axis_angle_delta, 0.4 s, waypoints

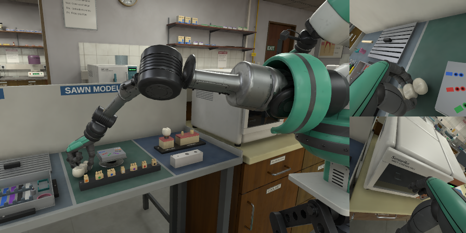R 392 -30 333, 0 0 -100, 100 0 0, 96, tips 15 -12 123, 21 106 124, 4 106 125, -13 107 122, -28 104 102. L 318 769 29, 1 -1 -100, -30 -95 1, 25, tips 15 -26 124, 24 -66 126, 6 -66 125, -10 -41 57, -21 -40 52. Base. Camera -468 551 411, 96 -14 -24, -14 -99 2

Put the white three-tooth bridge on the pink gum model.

right position: 0.0 0.0 0.0
left position: 0.1 0.1 -0.2; rotation: 0.02 0.02 1.00 17.2; gripper: 1.0; thumb: 0.3 -2.4 -0.7; index: -0.2 1.4 -0.4; middle: 0.0 1.0 -0.4; ring: -0.1 -0.1 0.0; little: 0.0 -0.1 -0.1
base: 0.0 0.0 0.0
